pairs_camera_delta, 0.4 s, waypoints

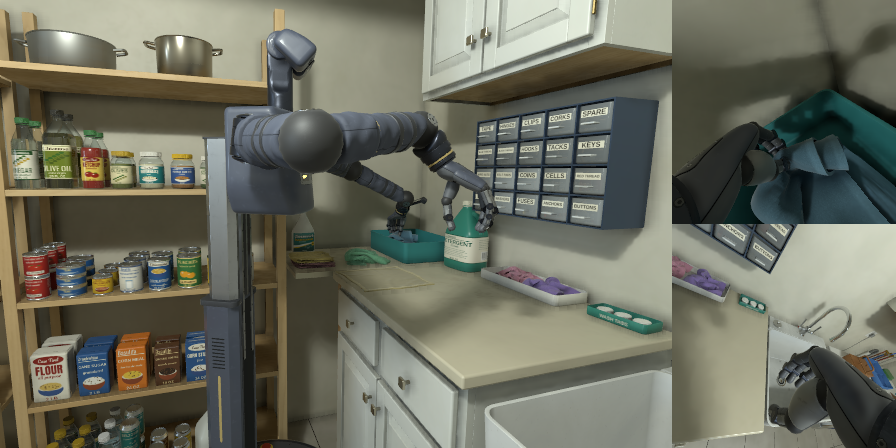R 273 2 809, -1 99 13, 99 3 -12, 40, tips 15 19 124, 21 74 125, 4 75 125, -13 75 122, -28 77 109. L 314 47 1877, 9 96 26, 29 23 -93, 6, tips 14 -52 123, 21 -73 126, 4 -73 126, -12 -64 121, -27 -68 109. Base. Camera 1286, 1 -99 -13

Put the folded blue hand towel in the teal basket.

R: position x=+0 y=+0 z=+0 rotation rx=+0.0 ry=-0.1 rz=+0.4 grip=-1 thumb thumb_x=+0 thumb_y=+0 thumb_z=+0 little little_x=+0 little_y=+0 little_z=+0 | L: position x=-7 y=+20 z=+22 rotation rx=+0.0 ry=+0.0 rz=-0.2 grip=-6 thumb thumb_x=+5 thumb_y=-26 thumb_z=-15 index index_x=-1 index_y=+19 index_z=-5 middle middle_x=+0 middle_y=+12 middle_z=-4 ring ring_x=+0 ring_y=+1 ring_z=+0 little little_x=+0 little_y=+0 little_z=+0 | base forward=+0 left=+0 turn_left=+0.1
